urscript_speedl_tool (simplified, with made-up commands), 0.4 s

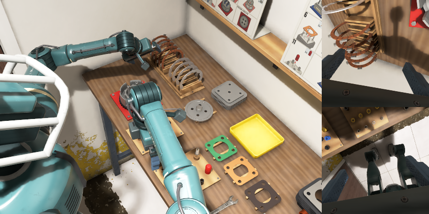R -38 789 541, 0 100 0, 32 0 -95, 110. L -66 911 1077, 28 77 57, -90 41 -10, 110. Base. Camera 1047, 0 75 66, 100 0 0

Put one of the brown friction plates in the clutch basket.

right: speedl(in_tool([0.000, 0.000, 0.000, 0.00, 0.00, 0.00]), a=5)
right: rq_move(0)
left: speedl(in_tool([0.030, -0.173, 0.009, 0.49, -0.36, -0.92]), a=5)
left: rq_move(0)
set_base([0.000, 0.000, 0.000])
